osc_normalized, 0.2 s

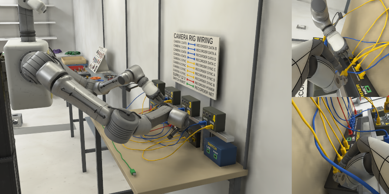R 769 -207 43, 64 1 -77, 4 100 5, 0, tips 17 39 134, 18 62 136, 7 48 67, -11 47 60. L 690 -35 178, 64 -1 -77, 2 100 0, 0, tips 17 -39 134, 18 -63 135, 7 -48 68, -11 -46 60. Base. Camera 57 -1441 652, 35 90 -27, 93 -36 0

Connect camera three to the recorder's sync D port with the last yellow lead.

[0.018, 0.000, 0.002, 0.000, 0.000, 0.000, 1.00, -0.019, -0.163, 0.094, -0.029, 0.163, 0.102, 0.000, 0.000, 0.000, 0.000, 0.000, 0.000, -0.002, 0.000, 0.001, 0.000, 0.000, 0.000, 0.99, 0.000, 0.000, 0.000, 0.000, 0.000, 0.000, 0.000, 0.000, 0.000, 0.000, 0.000, 0.000, -0.003, 0.000, -0.001]
